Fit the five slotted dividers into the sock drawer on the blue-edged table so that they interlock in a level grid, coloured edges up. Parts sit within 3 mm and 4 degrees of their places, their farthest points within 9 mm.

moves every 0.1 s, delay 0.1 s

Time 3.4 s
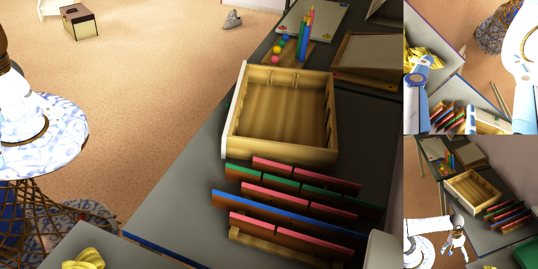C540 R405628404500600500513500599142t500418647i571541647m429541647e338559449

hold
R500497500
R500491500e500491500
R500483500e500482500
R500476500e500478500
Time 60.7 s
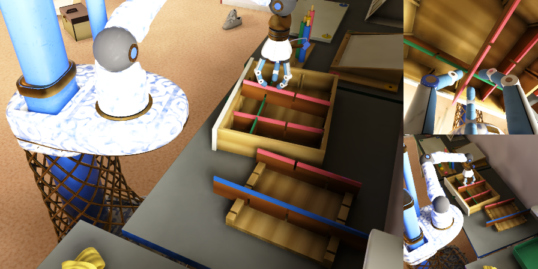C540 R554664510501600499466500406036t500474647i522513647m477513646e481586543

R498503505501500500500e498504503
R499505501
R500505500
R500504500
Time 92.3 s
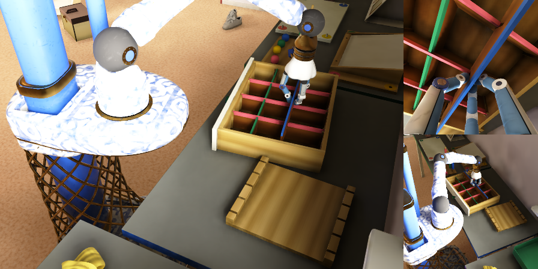C540 R571676501497600499593502465004t500488647i506507645m495507646e500589529

R500494500t500492500i508503501m492503500e499501502
R500487500t500486500i514506502m486505500
R499482500i513505502m486505501
R498479499m490504501
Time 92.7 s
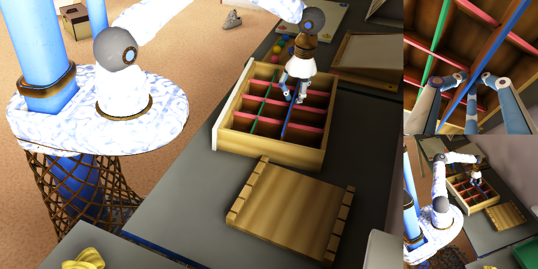C540 R571674502497600499594502465017t500481647i513509645m488509646e500589530

R495482498501500499500t500498500m494502501
R492488498501499498500i502501501
R491495498501499498500
R492500498501499499500
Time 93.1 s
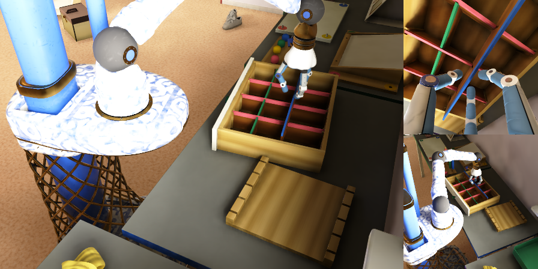C540 R569666501499600500594501465035t500474647i521513646m478513647e497583530

R495503499501499499500
R498504499
R500505499
R500506500
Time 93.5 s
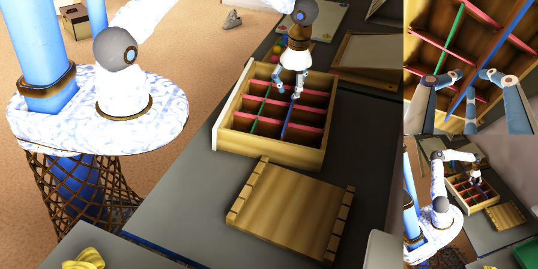C540 R567667500501600501594500466036t500474647i522513647m478513647e495581530

R500507500
R500511500e503509503
R500515500i501500500
R499516501m500501500
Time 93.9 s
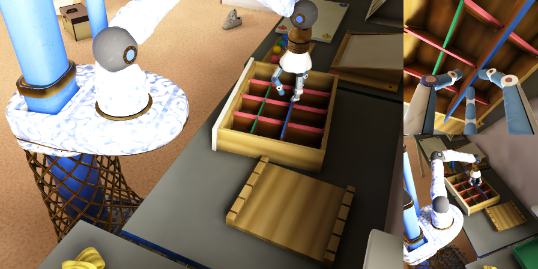C540 R567670500501600501594499466036t500474647i522513646m477512647e496583531

R500514500
R500513500
R500513501
R500512501m498502501
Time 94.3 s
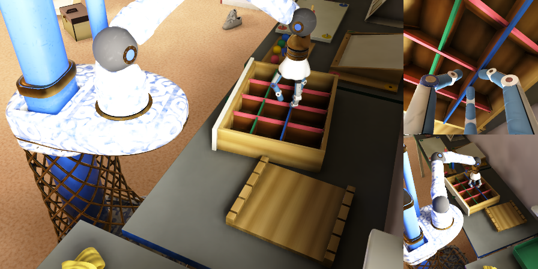C540 R567675500501600501594500466035t500474647i522513646m479512646e497586531

R501509500
R500508500m498502502
hold
hold
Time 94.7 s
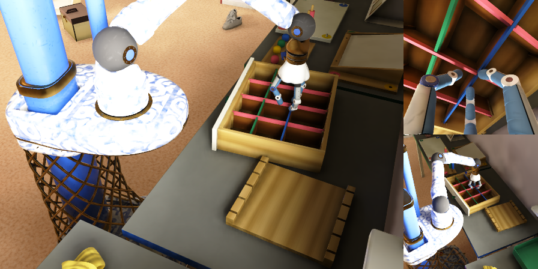C540 R567678500501600500594499466035t500474647i522512645m478512645e497587531

R500502501t500494500i507505502m492506503
R500498501500500500500t500488500i513509502m485510502
R500491500t500484500i520513501m478514501
R500483500i517510500m479514500e497494500
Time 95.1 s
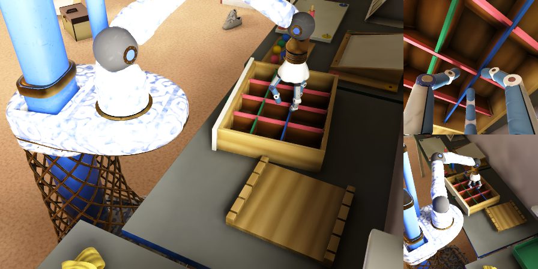C540 R567677500501600500594499466053t500466647i530517647m470517647e497586532

R499474500i506503499m493504499e494489499
R496466499i499499499m502498499e491483498
R490460497m506496500e486478498
R485456497i498498500m504497500e481475498
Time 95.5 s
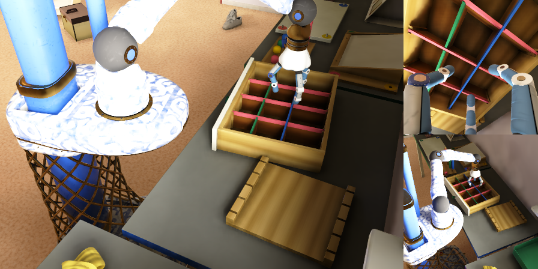C540 R566665500501600500594499466074t500457647i539523646m460524647e494581531

R479459495e478475499
R476464494e477477499
R477471495e479481499
R482479496500500501500
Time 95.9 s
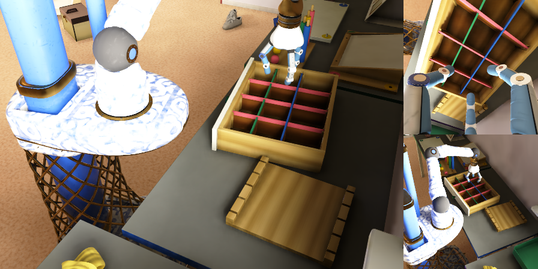C540 R557648498502600501594498466071t500457647i538521647m462522647e484570531

R489488498
R494495499
hold
hold
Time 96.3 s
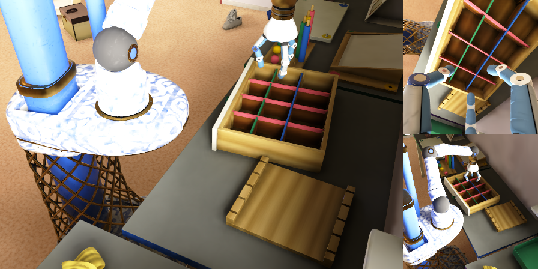C540 R552643497501600501594499466071t500457647i538521647m462522647e479566530

hold
R502500500t500506500i495497500m505497500
R505500501t500512500i490495500m510494500
R510502502t500513500i490494500m511494500
R514507503t500512500i489494500m511494500
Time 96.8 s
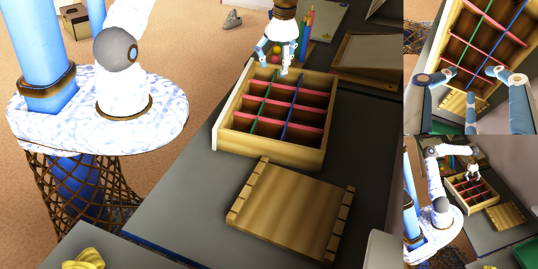C540 R554643498501600501594499466057t500465647i532518647m468518647e480566530

R516517504t500506500i496498500m505497500
R517528503t500504500i496498500m505497500e518519503
R517539503t500503499i497498499m503498499e520524504
R516545504t500507497i492495497m508495497e520525503
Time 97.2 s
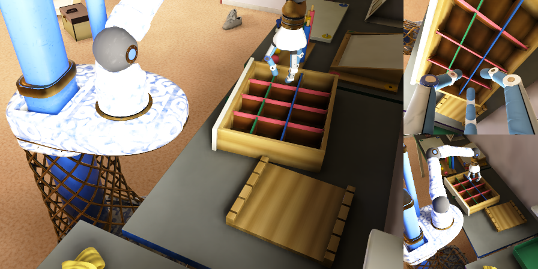C540 R561653499500600500594500466039t500474647i525514647m476514647e487572530

R513542503t500501500i499500500m501499500e517523502
R510533502t500498501i500500501e513519502
R505521501
R502511501
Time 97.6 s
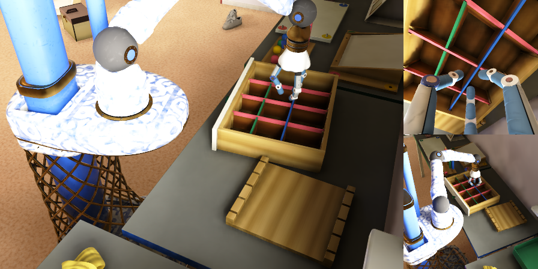C540 R566669500500600500594500466034t500475647i522513646m479512646e494582531

hold
hold
hold
R500506499
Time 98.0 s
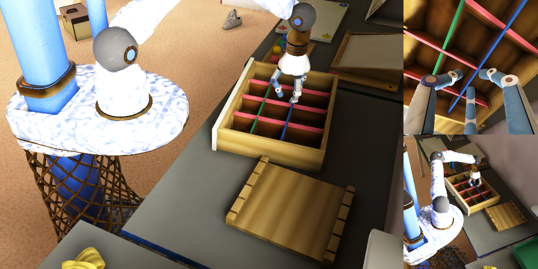C540 R566671500501600501594499466036t500474647i523513647m478513647e495583531

R501512499
R502514499
R501513499
R500510500
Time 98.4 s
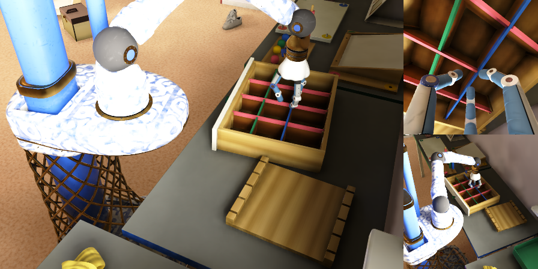C540 R567676500501600501594499466036t500474647i523513647m478513647e496585531

R500508500
R500506500
R499508500
R499510501m499502501
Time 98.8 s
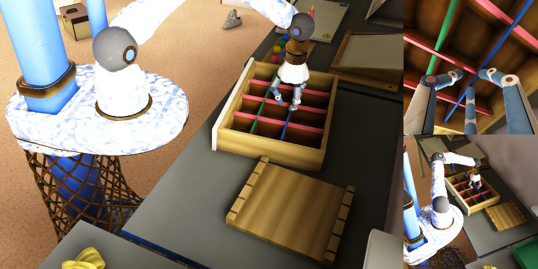C540 R567678500502600501594499466035t500474647i523512646m478512646e497586531

R499511501
Ri499501501
hold
Ri499502502m499503503
hold
R499509500
R499503500m499504503
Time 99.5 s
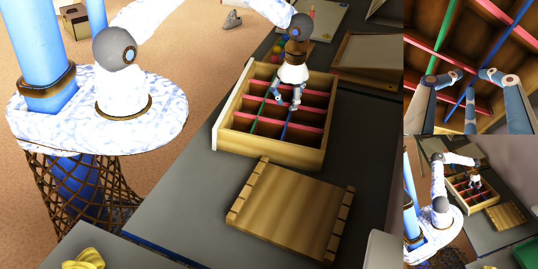C540 R567678500503600500594498466035t500474647i523512646m478512645e497586531

R500496501501500503500i499502502e501501499
R500486501e500498499
R500478500500500502500m499501501
R499481500500499502500i500499499m500498499
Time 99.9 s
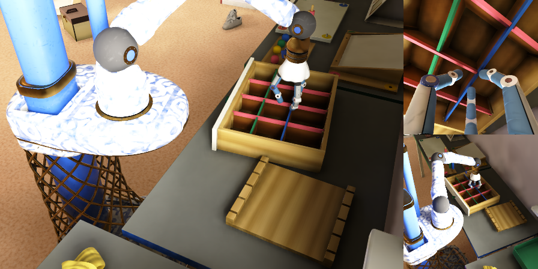C540 R567675500500600501594500466037t500474647i522514648m477515648e497586531

R500489500
R500495500
hold
hold
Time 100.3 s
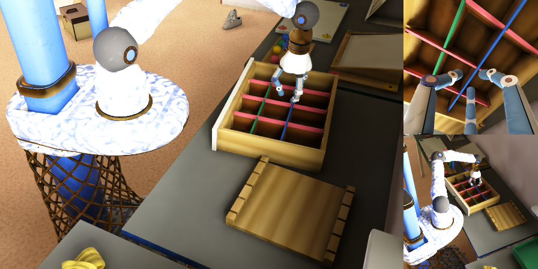C540 R567670500499600501594502467036t500474647i522513647m477513647e496583530

hold
R500499500t500495500i505502500m496502500
R500498500t500489500i510505500m491505500
R500494500t500485500i514508500m487508500
R500489500t500488500m489507500
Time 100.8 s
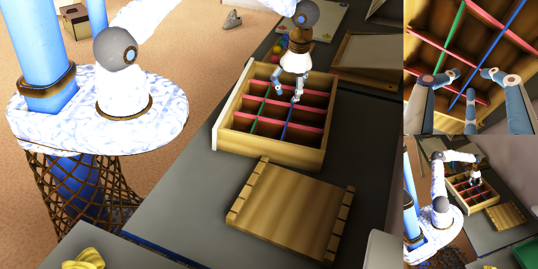C540 R567669500498600501594502467049t500467647i528516647m472516647e496583530

R499483499i507504500
R496478499
R491475498e489487501
R485473496e485485502
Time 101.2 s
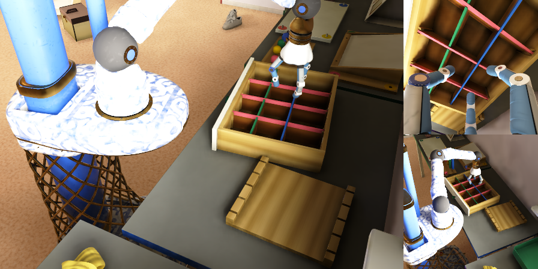C540 R565661500499600501594501467069t500458647i536521647m463522647e494579529

R479473495
R476476495
R477481495
R481487496
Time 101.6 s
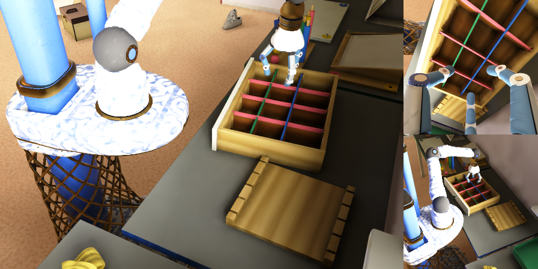C540 R556650498499600501594501467069t500458647i537521647m463522647e486571530

R488492497
R494496498
hold
hold
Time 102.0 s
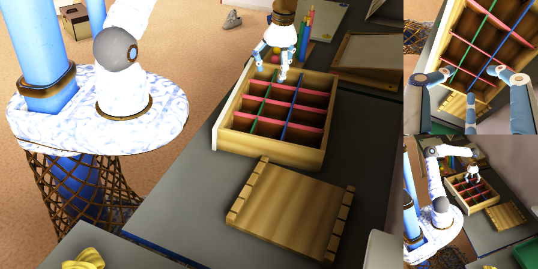C540 R552647497499600501594501467069t500458647i537521647m463522647e481567530

hold
hold
hold
hold
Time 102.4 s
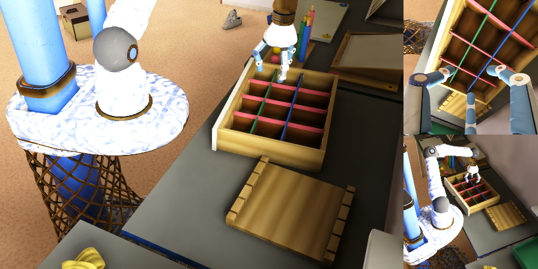C540 R552647497499600501594502467069t500458647i537521647m463522647e481567530

hold
hold
hold
hold
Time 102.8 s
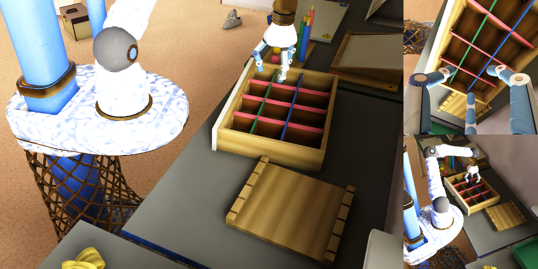C540 R552647497499600501594502467069t500458647i537521647m463522647e481567530

done
